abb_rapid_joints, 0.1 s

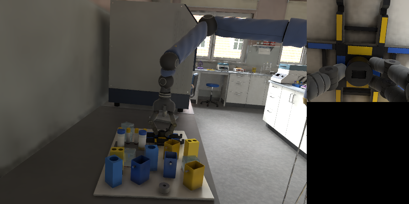R joints 98 35 -125 93 -60 5 -31, 804 -256 56, 0 0 -100, -100 3 0, 32, tips 0 -28 176, 15 26 177, -15 26 177. Torso joints 825. Base. Camera 922 786 463, -6 -97 -24, -100 4 7
MoveAbsJ [98.3,34.8,-124.5,93.3,-59.8,4.7,-30.7], vmax, fine, tool0;
g_MoveTo 31.8;
Set_thumb [0.0,-28.4,175.8];
Set_index [15.2,26.1,177.4];
Set_middle [-15.2,25.8,177.4];
Set_torso [824.8];
Set_base [0.0,0.0,0.0];

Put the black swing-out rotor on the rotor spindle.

MoveAbsJ [100.5,35.6,-123.6,95.0,-61.8,5.7,-30.0], vmax, fine, tool0;
g_MoveTo 16.5;
Set_thumb [0.0,-8.4,168.8];
Set_index [15.2,10.0,172.5];
Set_middle [-15.2,10.8,172.4];
